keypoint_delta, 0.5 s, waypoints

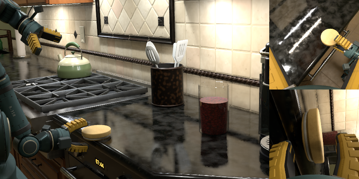R -190 425 1252, 85 6 53, 5 -100 3, 58. L -303 133 1382, 75 64 -18, -40 23 -89, 87. Camera 439, -1 22 98, 100 5 0

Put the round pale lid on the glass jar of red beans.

R503509502504445502496525497 L500500500498501496502499504
